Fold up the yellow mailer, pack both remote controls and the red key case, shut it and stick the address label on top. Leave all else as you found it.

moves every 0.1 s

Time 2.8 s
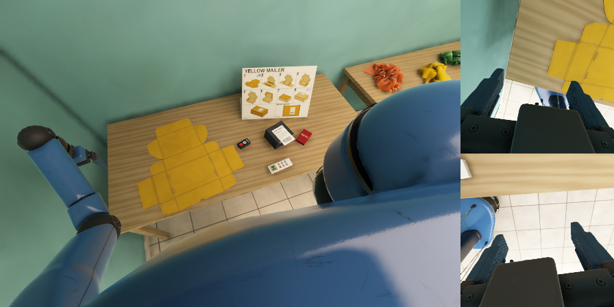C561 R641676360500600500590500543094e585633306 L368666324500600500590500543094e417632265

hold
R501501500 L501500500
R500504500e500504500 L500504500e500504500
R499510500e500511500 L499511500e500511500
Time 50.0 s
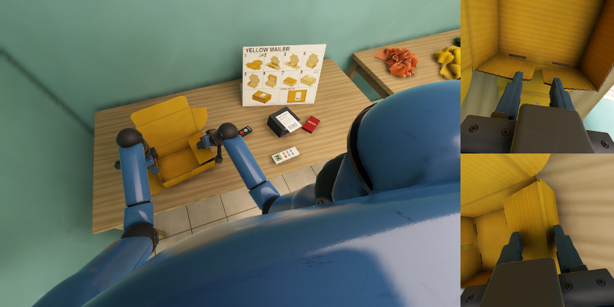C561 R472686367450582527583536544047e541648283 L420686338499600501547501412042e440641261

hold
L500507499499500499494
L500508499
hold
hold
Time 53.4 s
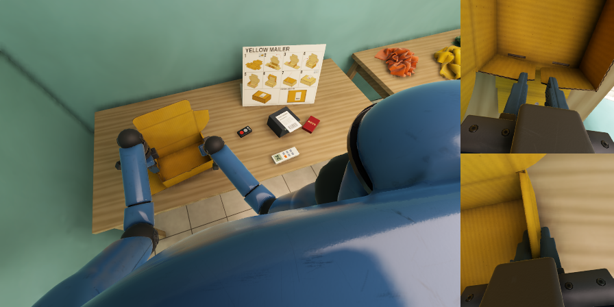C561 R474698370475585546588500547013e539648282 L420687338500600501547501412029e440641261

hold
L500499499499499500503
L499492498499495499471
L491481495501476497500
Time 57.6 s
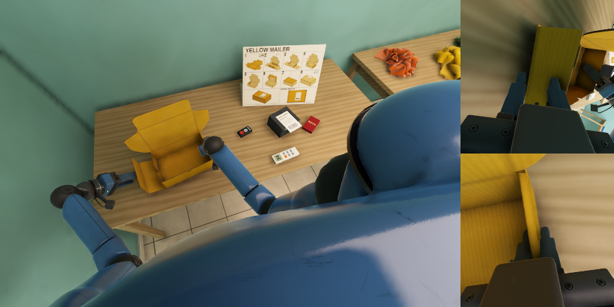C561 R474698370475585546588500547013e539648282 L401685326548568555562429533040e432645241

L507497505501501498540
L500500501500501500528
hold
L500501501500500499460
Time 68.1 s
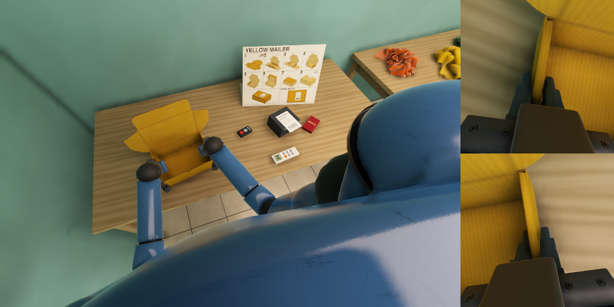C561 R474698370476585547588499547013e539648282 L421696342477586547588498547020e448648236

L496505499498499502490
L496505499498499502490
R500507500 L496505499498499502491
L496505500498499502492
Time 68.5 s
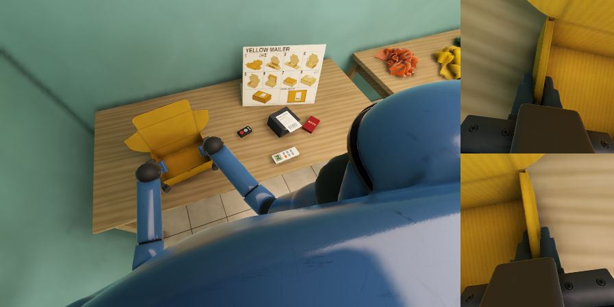C561 R474698370476585547588499547013e539648282 L420696342478586547588498547016e448648236

L497505500498499502492
L497505500498499502492
hold
hold
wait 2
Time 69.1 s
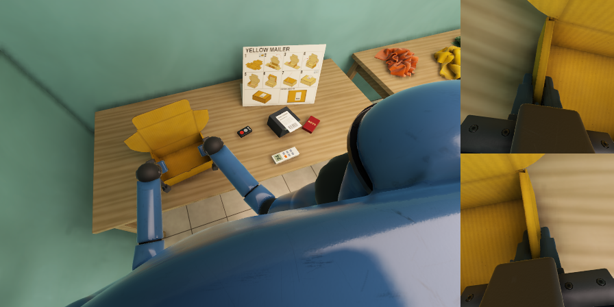C561 R474698370476585547588499547013e539648282 L420696342477586547588498547016e448648236

hold
hold
hold
R501502500501500497507 L496505499497500504507
R502498501501500495500 L495506499496500507500
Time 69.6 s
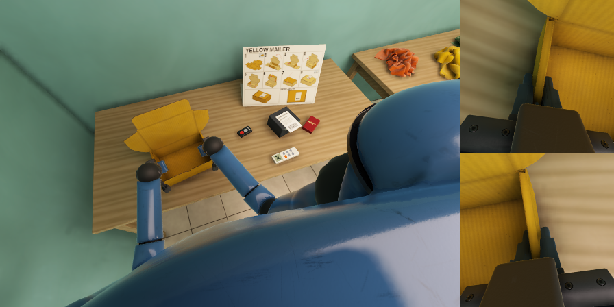C561 R474698370477585547588498547013e539648281 L420696341477586546589499547016e448648236

R503498502502500493500 L494507498495499508500
R504501502503500493500 L494509498495499508500
R502507501501500497507 L496514498497499504500
R501511500500500499507 L497518498499499500507
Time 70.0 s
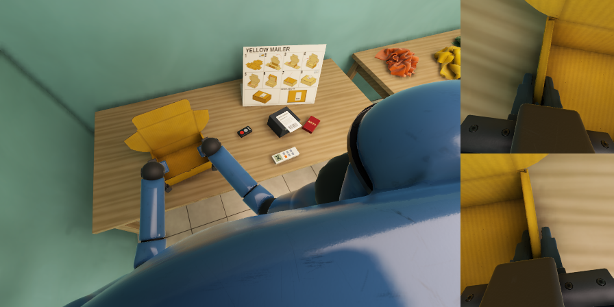C561 R475698370481585549588493547015e538648282 L419697341470585544588507546016e448648237

R501516500499500500500 L497521498499499499500
R501519500499500499507 L498521499499499499507
R501519500 L498518500
R501519501500499499500 L497518500
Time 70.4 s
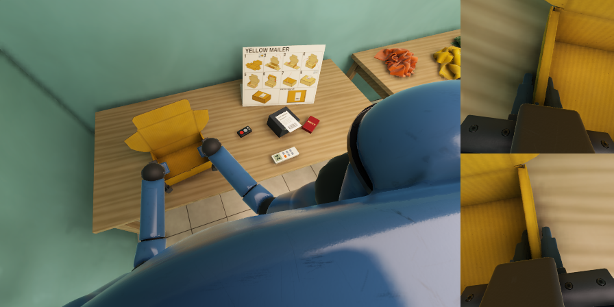C560 R474700371481586548589494546016e538648284 L419701342472586543588505547016e448648239

R500518501500499499507 L497517500
hold
hold
R500515502501499499510 L497516500500500501510
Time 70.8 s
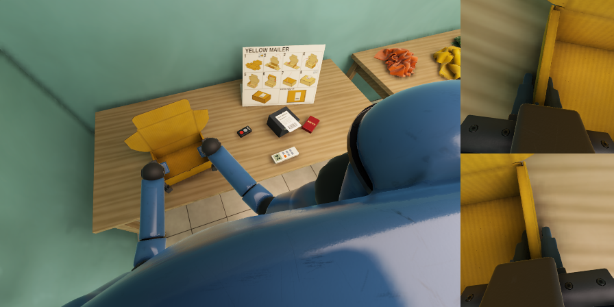C560 R474701371481586547589495546015e537647284 L419701342472586542588505547016e447648239

R500515502502499499505 L497516500500500501504
R500514502502499500500
hold
hold
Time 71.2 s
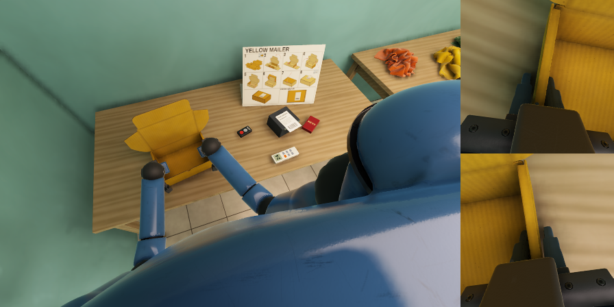C560 R474701371481587546588494547020e537647284 L419701342472587541588506547020e447648240

hold
hold
R500515502 L497516501502500502500
R501516503503500500500 L497517501
L497517501
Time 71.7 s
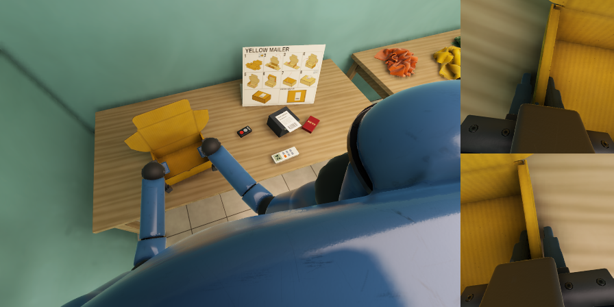C560 R474701371481586547588494547020e537647284 L419701342472587541588506547020e447648240

R500514502 L497515501
R499505501501500503500 L498506502503500499500
R498494500499500505510 L499495502504499497510
R499480498496500503500 L501481500501499495500
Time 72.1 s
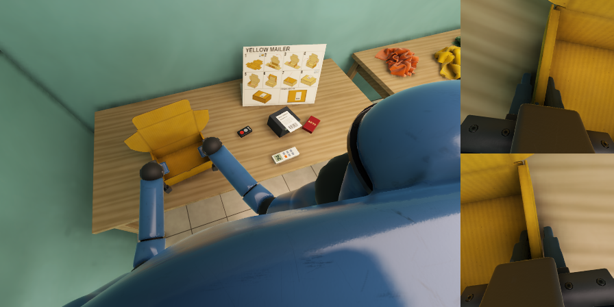C561 R475700369479587544588497547020e539647282 L420700340474587542588503547020e448648237

R501468494493500499500 L504469495495500494500
R505458489491500496500 L507459489491500494500
R507456487490500495500 L507457487490500494500
R504472491493500497500 L504472492494500496500
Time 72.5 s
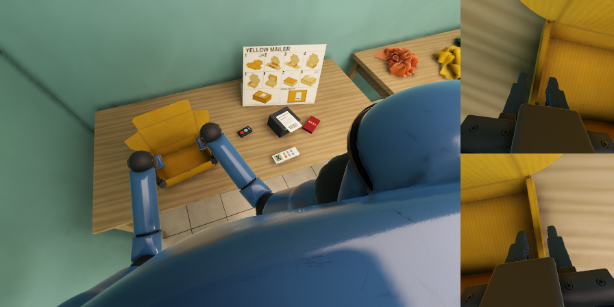C561 R476683365483593533588500547030e536647286 L422683337482593532588501547030e447647242

R501492497 L501491498
L500500500499500499500
hold
hold
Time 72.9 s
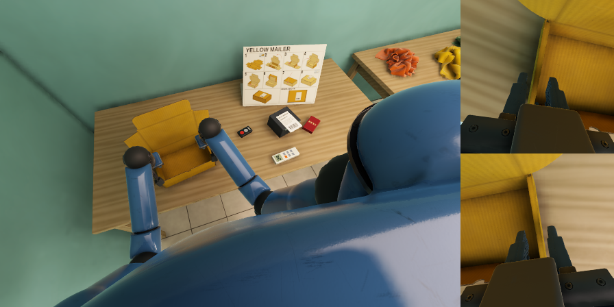C561 R477681364484594530588500547030e535646286 L423681336484594530588500547030e447647242

hold
R500500500
hold
L500501499
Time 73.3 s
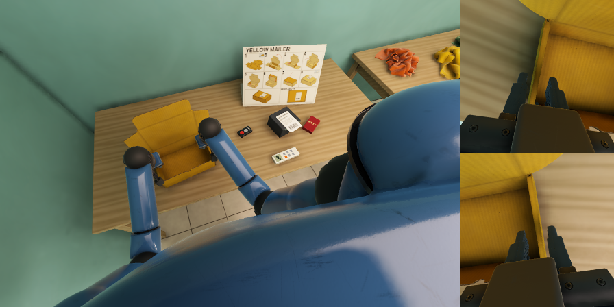C561 R477681364484594530588500547030e535646287 L423681336484594530588500547030e447647243

hold
hold
hold
R521493512497507499540 L487489483498501497500
R542486524495514499540 L475479465497502495500
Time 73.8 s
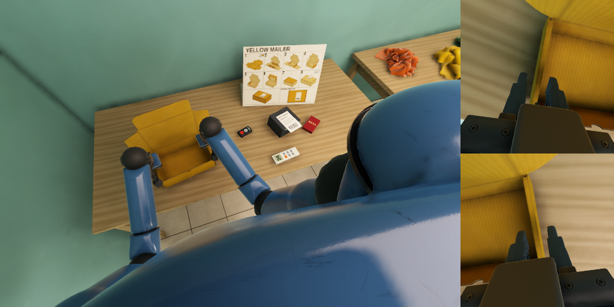C561 R480680366486595529590500543030e535646288 L420679333486595529588499547030e446647241

R550484526494516499540 L475478456502502499500
R553486523495516498540 L480480452508502504500
R556489520496515497540 L482480449509502507500
R557492517497515498540 L484481451508501508500
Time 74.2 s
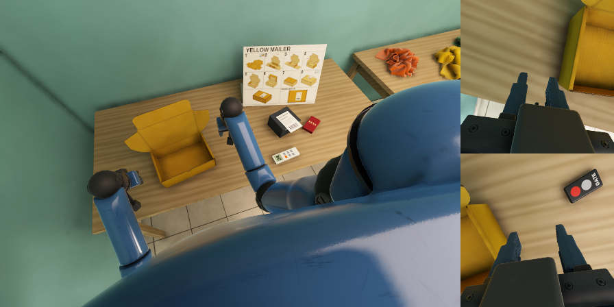C561 R504674377494597524598501521060e538645294 L411670312484592537590498544030e451649224

R558497516498515498530 L491488470505501505500
R558502515500515497500 L497496491
R557507516501515497500
R557510516502514497500
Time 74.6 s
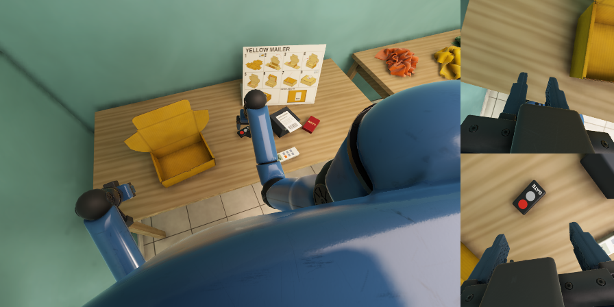C561 R529674384502597524600498498090e542645297 L408667305481589541590500543030e455648217

R557508515503514498500
R557504514504515499500
R557498516504515499500
R556494517503515500500
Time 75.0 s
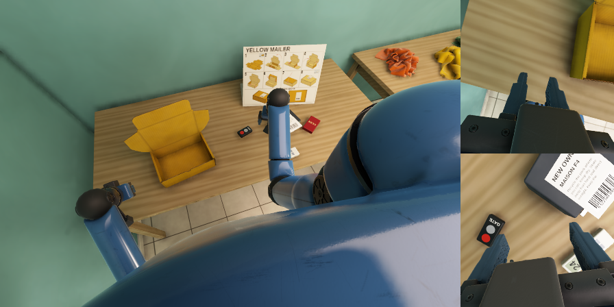C561 R554676391510596527597497475090e548644300 L408667305481589541590500543030e455648217

R554490519503514501500
R554488519502513501500
R555489517502513501500
R555494515502512501500
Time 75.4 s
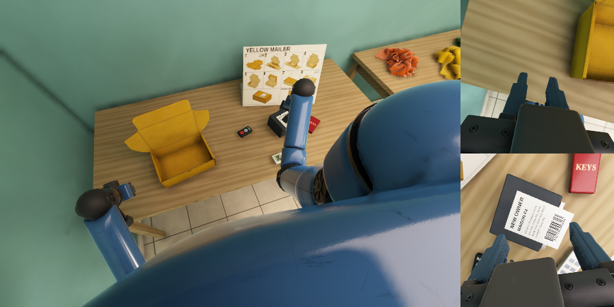C561 R579671399513595528590501456090e556640308 L409667304481589541590500543030e455648217

R554504513502511500500 L500500499
R554514510501511499500
R550525505501510498500
R543530502501508497500
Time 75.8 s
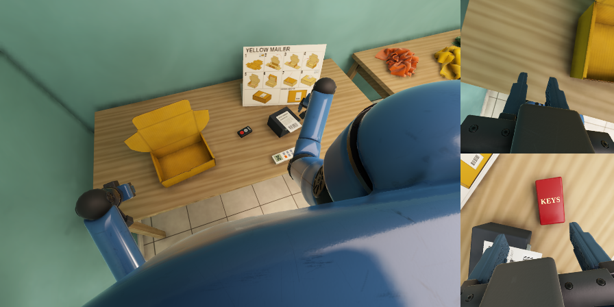C561 R602677404518595527581501441090e564636315 L408667304481589541590500543030e455648217

R525520500
R508507499501501499500
hold
hold
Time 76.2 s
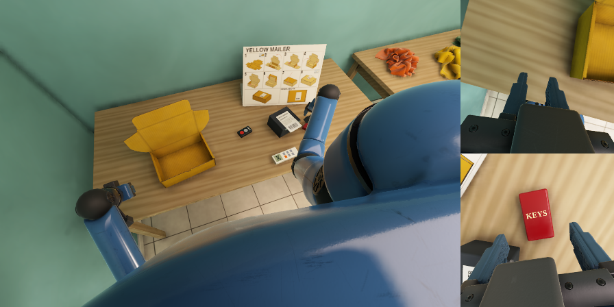C561 R609682404521594527579500438090e566635315 L408667304481589541590500543030e455648217

hold
hold
R504516506500500499497
R509531512500500499497
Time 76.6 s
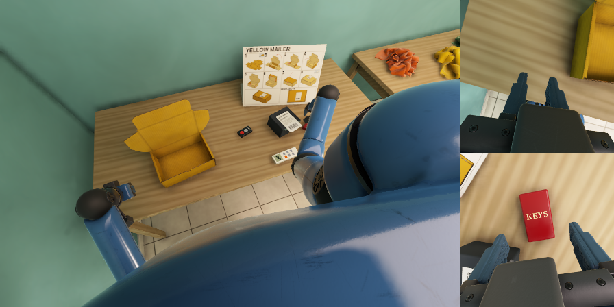C561 R610685405521594527579500438090e567635316 L408667305481589541590500543030e455648217

R510535512
R508533510
R505526507
R503517504500500500481
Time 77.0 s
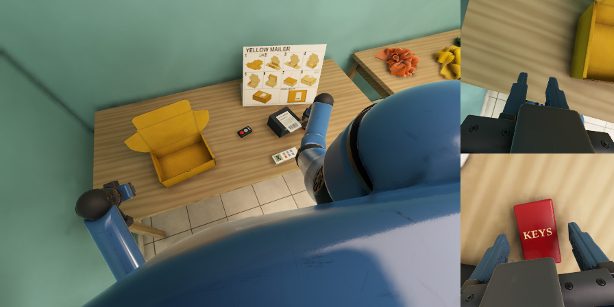C561 R613699409522594527579499438087e569630321 L408667304481589541590500543030e455648217

R501510501
R500504500
R500502499
hold
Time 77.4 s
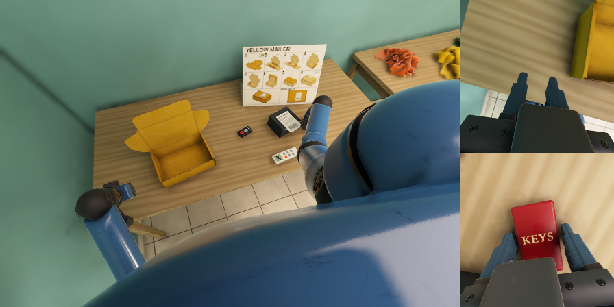C561 R614702410522594527579499438068e570629323 L408667304481589541590500543030e455648217

hold
R500499500500500500472
hold
hold
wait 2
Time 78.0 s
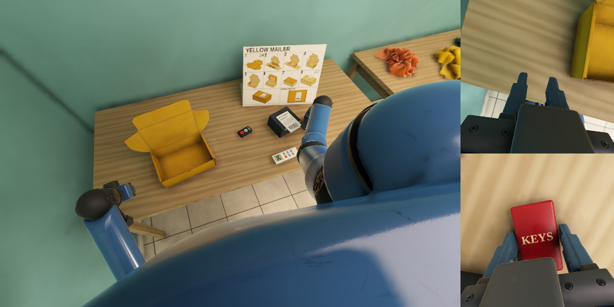C561 R614702410522594527579499438058e570629323 L408667304481589541590500543030e455648217

hold
R500499500
R500491500
R499479500
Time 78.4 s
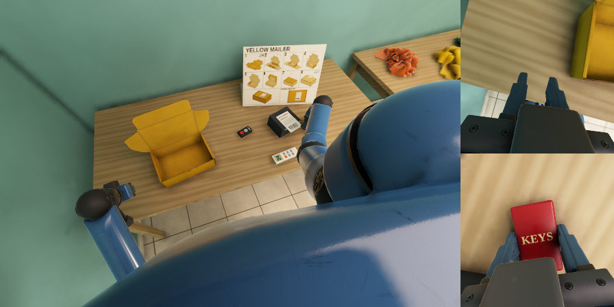C561 R614701410522594526579499438057e570629322 L408667304481589541590500543030e455648217

R499464500
R500453500
R500449500
R500452500
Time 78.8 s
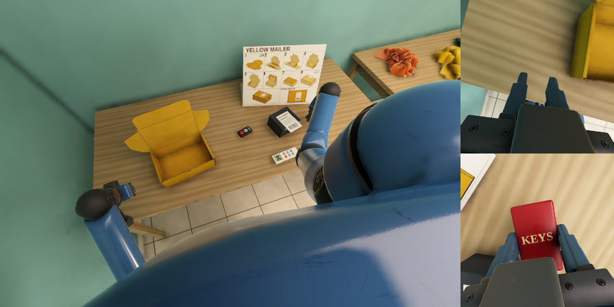C561 R614682410522594527579499438057e569631321 L408667304481589541590500543030e455648217

R500471500
R500490500
hold
hold
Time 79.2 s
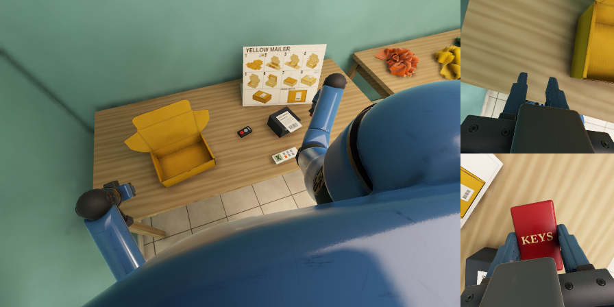C561 R613675410522594526579499438057e569630321 L408667304481589541590500543030e455648217

hold
hold
L499499499
R501499500
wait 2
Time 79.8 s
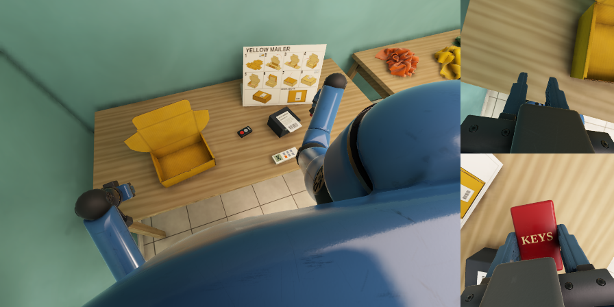C561 R614675410522594526579499438057e570630321 L408667304481589541590500543030e455648217

hold
R477500494499497500500
R454501489498495501500
R447501487497495501500
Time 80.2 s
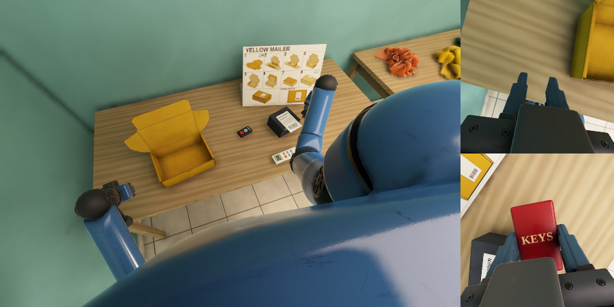C561 R601675407520595526582499442057e565633318 L408667304480589541590500543030e454648217

R448500486496494501500
R448500485496494501500
R449500485497493500500
R449500485498493500500
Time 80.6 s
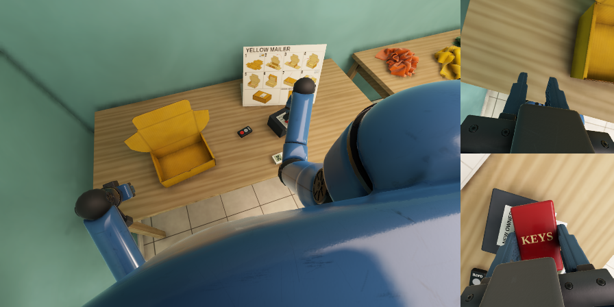C561 R581675401517596523586496450057e556639312 L408667304480589541590500543030e455648217

R449500484498493501500
R449500484497492501500
R448500485498491501500
R449500485498491500500
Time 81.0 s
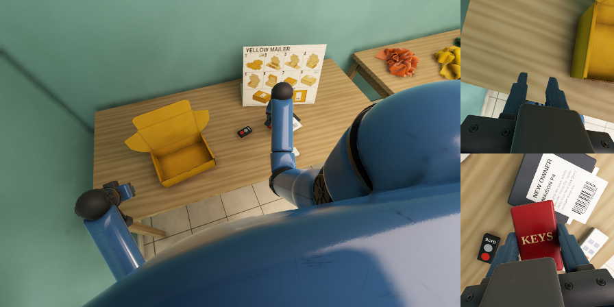C561 R555675393514597522593496462057e549642305 L408667304480589541590500543030e455648217

R450500484498491500500
R449500484499490501500
R449501483499490501500
R450500484499490501500
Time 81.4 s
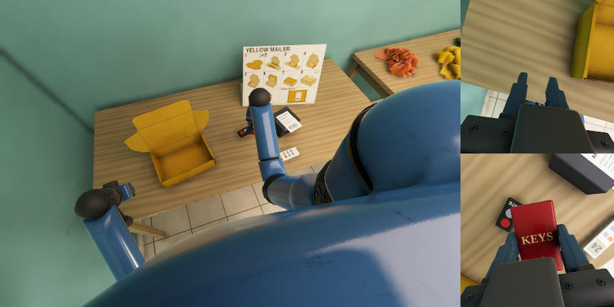C561 R533676386510597522597495477057e543644299 L408667304480589541590500543030e455648217

R450500483499489501500
R450500483499489501500
R450500482499489500500
R450499482500489501500
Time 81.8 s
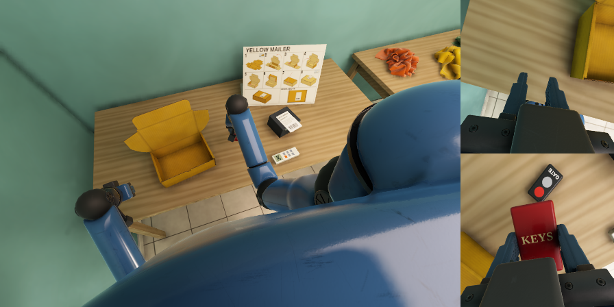C561 R510676378506597522600495494057e538645296 L408667304480589541590500543030e455648217

R450498481500489501500
R450498481500489501500
R450498481501489501500
R451498481501489501500
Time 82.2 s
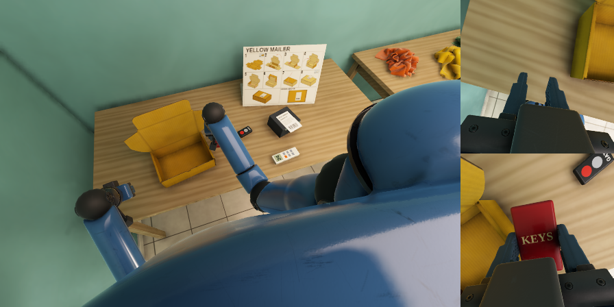C561 R488675369502597524599496510057e532644294 L408667304480589541590500543030e455648217

R451498481501489501500
R450498481502489502500
R451498480502489502500
R451498480502490502500
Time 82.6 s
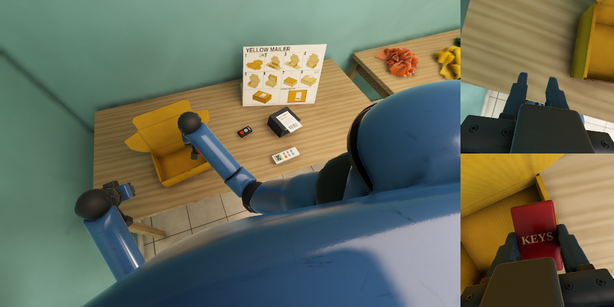C561 R466675360496596526596497527057e525643293 L408667304480589541590500543030e455648217

R451499480502490502500
R451500480503490502500
R451500480503491503500
R451500479503491503500
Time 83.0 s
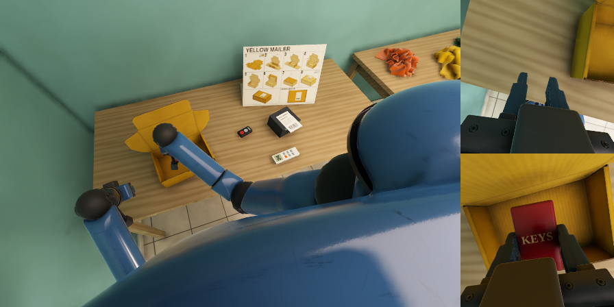C561 R444675351489595529592498540057e517640292 L408667304480589541590500543030e455648217

R455502479502492503500
R473511487501495502500
R492521496
R501531500
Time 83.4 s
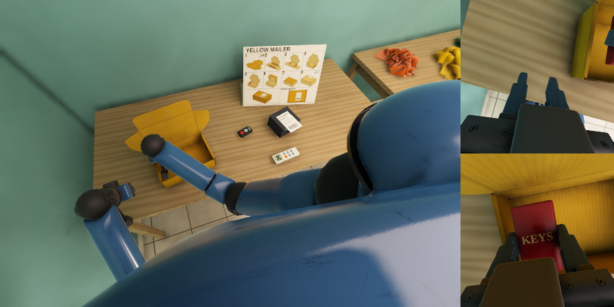C561 R434682346485594530589499546057e512639291 L408667304481589541590500543030e455648217

R502536501
R501538500
R501536500
R500528499
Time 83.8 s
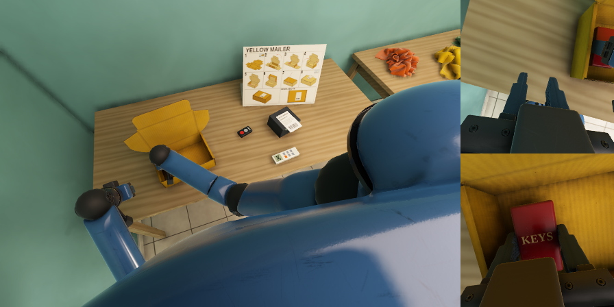C561 R434699346485594530589500546057e513639290 L408667304481589541590500543030e455648217

R500519500500500500510
R501509500
R501502500
hold
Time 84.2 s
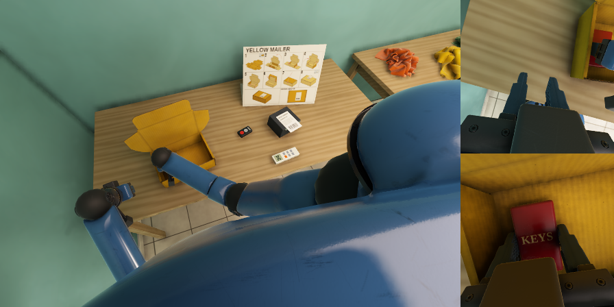C561 R434702347485594530589500546058e512639291 L408667304480589541590500543030e455648217

hold
hold
hold
hold
hold
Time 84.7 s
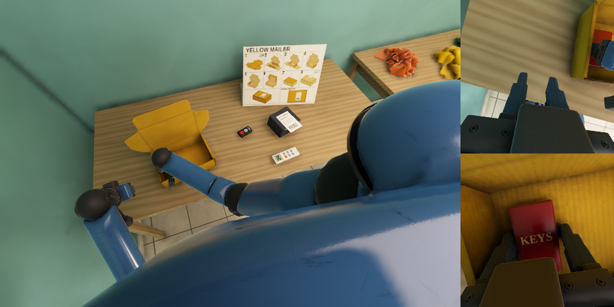C561 R434702347485594530589500546067e513639291 L408667304481589541590500543030e455648217

R500490500 L493498519500516497505
R500479500 L486497538500533493500
R499467500 L483495544502540492500
R499459501 L483494542505541493500
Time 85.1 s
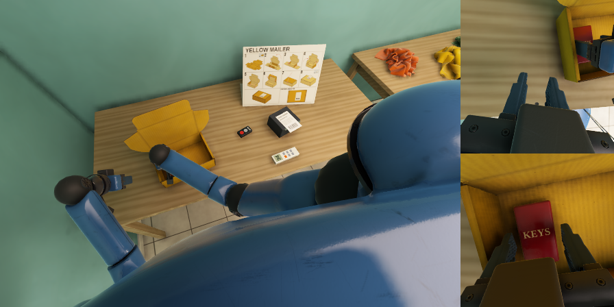C561 R434693346485594530589500546067e513640290 L403666317505589545600492504030e444648234

R500455500 L484492539508540495500
R505457500500501500511 L485490538511540496500
R526471504497508501500 L485489538515539496500
R548488510493515502500 L486488538517537495500
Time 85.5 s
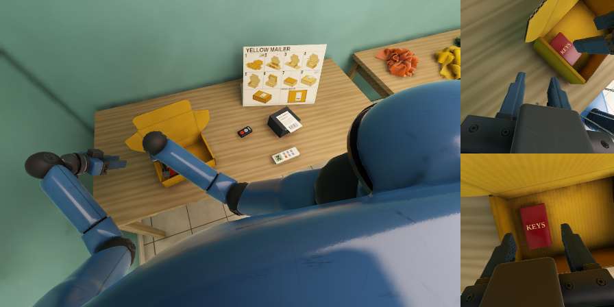C561 R439676347485595529591501541067e515640291 L396662335540580545582490444035e424640253

R556498512491518502500 L493487534515535494500
R555501510491518502500 L501487529512533494500
R557503509492519501500 L503491519508522495500
R559505509492520501500 L501496506503508498500
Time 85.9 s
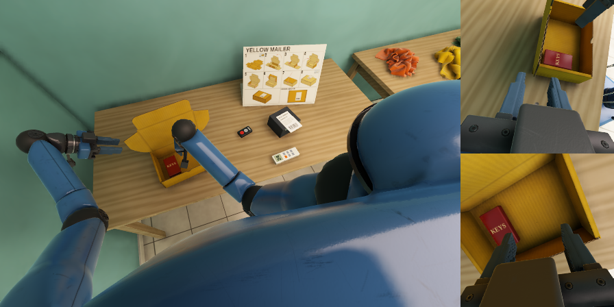C561 R464676352489597520599508514071e527644289 L395656347566567534547498412035e410626269

R560506507493521501500 L501499499501501500500
R561506506495523501500 L501500498
R561506505497524500500
R561507504499525498500
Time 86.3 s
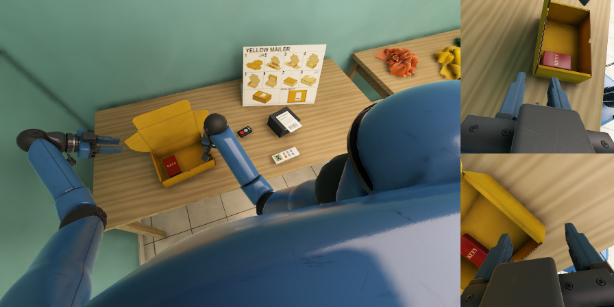C561 R490678355493599515597510480078e538647285 L395656348567567533546498411035e409626270

R562506504501526495500
R563505502503526493500
R563504500504526491500
R564504499504526490500
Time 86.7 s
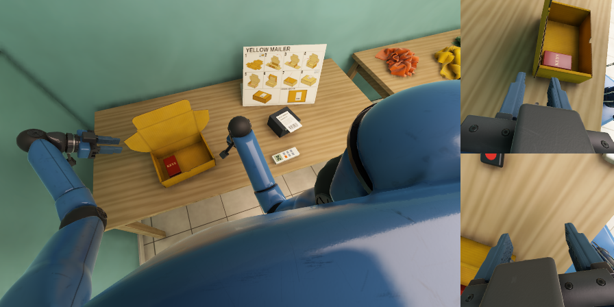C561 R518681356508598518582504443078e545648277 L395656347567567533546498411035e410626269

R565504499505526490500
R565504500506526490500
R564503500506525489500
R563501498507524489500
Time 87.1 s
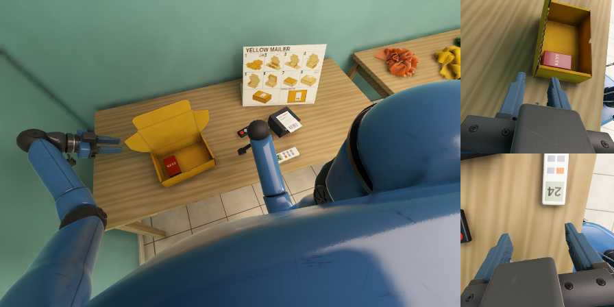C561 R546682356529594518555499416078e548649271 L395656347566567534546498411035e409626269

R544500498505517492500
R518500499502507496500
hold
hold
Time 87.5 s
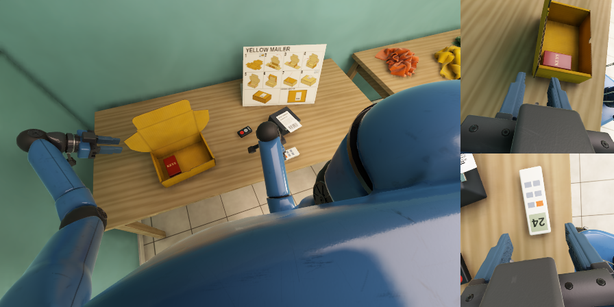C561 R558682355538591517541500409078e548649269 L395656347566567534546498411035e409626269

hold
hold
hold
L501499500
hold
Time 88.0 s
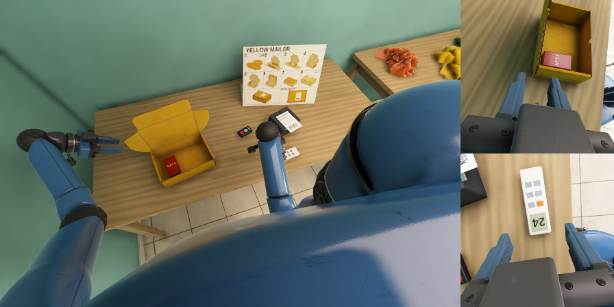C561 R558683355538591517541500409078e548649269 L395656348566567534546498411035e410626269

hold
R517514507501501500500
R532529513501502500500
R533534513
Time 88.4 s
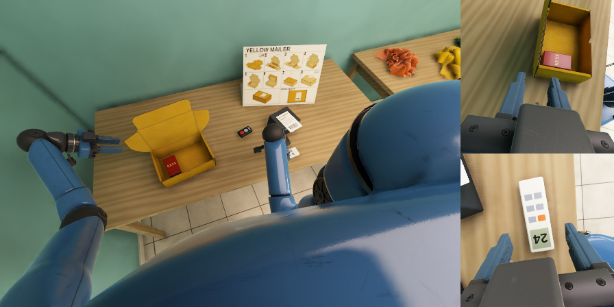C561 R567691359539591517540500408078e548649270 L395656348566567534546498411035e410626269

R526533511
R516526507
R508518503500500500479
R503510501
